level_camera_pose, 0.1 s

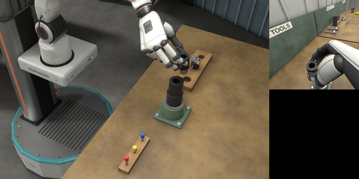R 168 760 933, 68 73 -11, -18 3 -98, 35, tips 21 38 176, 34 95 178, 8 94 177, -14 61 80, -31 59 72. Base. Camera 1043, 0 70 71, 100 0 0
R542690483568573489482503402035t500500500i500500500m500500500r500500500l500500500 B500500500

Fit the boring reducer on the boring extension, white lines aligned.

R538691479568572489483500401020t505531490i498483496m500487495l501500500
